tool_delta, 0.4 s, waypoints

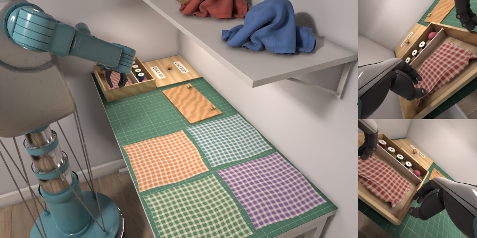R -328 701 1239, -17 98 3, 90 15 42, 23, tips 15 28 124, 21 66 125, 4 65 125. L -409 700 1419, -18 98 3, -90 -15 -42, 22, tips 15 -28 125, 21 -66 125, 4 -65 125. Base. Camera 1587, -2 59 80, 100 4 0

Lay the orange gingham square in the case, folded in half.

R499500500500500500500t500500500i500500500m500500500 L501500500500500500501t500500500i500500500m499500501 B474411501
